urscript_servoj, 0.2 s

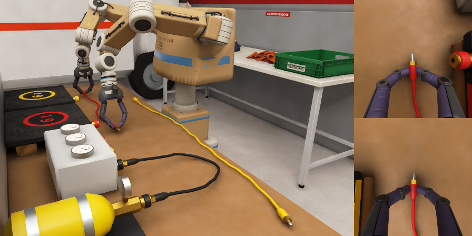R joints 109 21 -133 94 -71 6 -22, 415 -344 26, 0 -34 -94, -100 0 0, 9, tips 0 -12 145, 0 14 146. L joints 106 -5 -131 80 -71 19 -9, 417 190 26, 0 34 -94, 100 1 1, 9, tips 0 13 145, 0 -13 145. Torso joints 471. Base. Camera 729 1225 448, -46 -82 -35, -88 48 1
servoj([1.8954, 0.3725, -2.3260, 1.6361, -1.2360, 0.1069, -0.3839]) # right
rq_move(236) # right
set_thumb([0.000, -0.012, 0.145]) # right
set_index([0.000, 0.014, 0.146]) # right
servoj([1.8588, -0.0946, -2.2950, 1.3980, -1.2325, 0.3299, -0.1577]) # left
rq_move(236) # left
set_thumb([0.000, 0.013, 0.145]) # left
set_index([0.000, -0.013, 0.145]) # left
set_torso([0.471])
set_base([0.000, 0.000, 0.0000])

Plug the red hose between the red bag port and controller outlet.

servoj([1.9744, 0.3886, -2.2989, 1.6755, -1.2908, 0.1602, -0.3909]) # right
rq_move(255) # right
set_thumb([0.000, 0.005, 0.137]) # right
set_index([0.000, -0.013, 0.132]) # right
servoj([1.9359, -0.0773, -2.2564, 1.4387, -1.2761, 0.3772, -0.1670]) # left
rq_move(255) # left
set_thumb([0.000, -0.003, 0.138]) # left
set_index([0.000, 0.012, 0.133]) # left
